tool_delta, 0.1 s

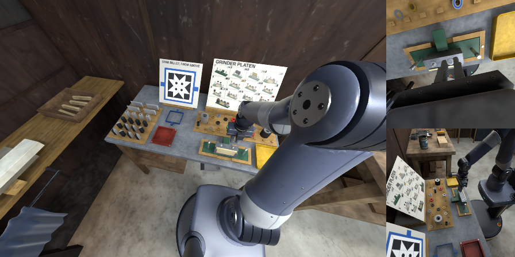R 214 578 343, 0 100 0, 99 0 -14, 17. Base. Camera 703, 0 81 59, 100 0 0

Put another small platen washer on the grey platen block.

R485505496500499500492 B500500500
